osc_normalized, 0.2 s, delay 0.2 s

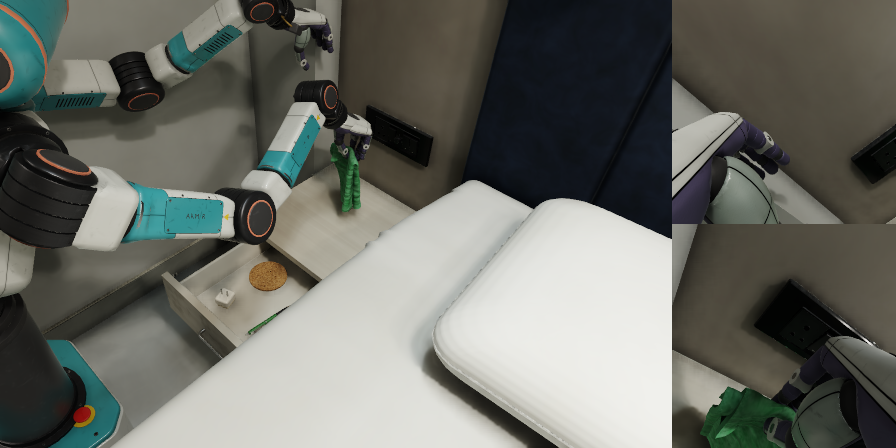R 827 -110 299, 3 -1 -100, 98 -21 3, 3, tips 16 38 123, 21 56 121, 4 56 123, -12 50 120, -28 52 107. L 820 1 512, 26 0 -97, -97 0 -26, 59, tips 15 -10 122, 21 -85 123, 4 -85 123, -13 -86 120, -27 -87 105. Camera 28 -778 1035, 55 48 -69, 69 -73 4

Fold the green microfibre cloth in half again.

[-0.084, -0.002, -0.084, -0.018, -0.104, 0.019, 1.00, 0.000, 0.000, 0.000, 0.000, 0.000, 0.000, 0.000, 0.000, 0.000, 0.000, 0.000, 0.000, 0.000, 0.000, 0.000, 0.000, 0.000, 0.000, 0.000, 0.000, 0.000, -0.28, 0.000, 0.000, 0.000, 0.000, 0.000, 0.000, 0.000, 0.000, 0.000, 0.000, 0.000, 0.000, 0.000, 0.000, 0.000]
